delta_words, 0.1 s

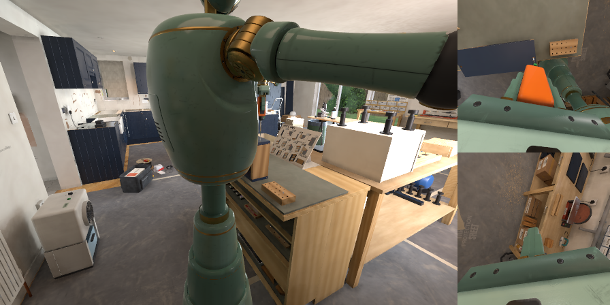R 655 102 313, 53 79 -30, 70 -61 -37, 0. L 189 112 1115, 1 100 0, 9 0 -100, 42. Base. Camera 1431, 0 32 95, 100 1 0

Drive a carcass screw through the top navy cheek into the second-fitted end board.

R right 0 L away 1 close 10
